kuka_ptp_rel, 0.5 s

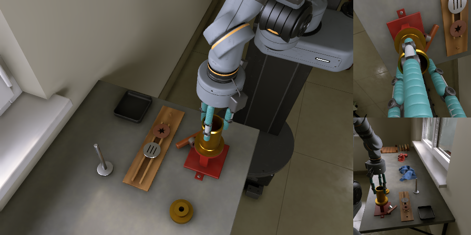R joints 13 6 14 128 -12 45 -56, 473 -125 167, 0 0 -100, 44 -90 0, 54. Torso joints 715. Base. Camera 929 -47 826, -55 -21 -81, -37 93 1

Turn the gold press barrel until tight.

PTP_REL {A1 -9.32, A2 14.32, A3 1.07, A4 -1.60, A5 -0.31, A6 0.75, A7 57.23}
GRIP(44.5)
